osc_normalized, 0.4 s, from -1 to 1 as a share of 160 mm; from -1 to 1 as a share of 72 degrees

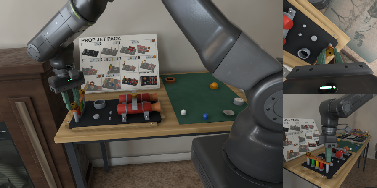R 397 508 890, 0 0 -100, -62 78 0, 26. Camera -235 312 1229, 89 -9 -45, -13 -99 -4

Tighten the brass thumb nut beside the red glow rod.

[-0.003, 0.002, 0.000, 0.000, 0.000, -0.662, 1.00]
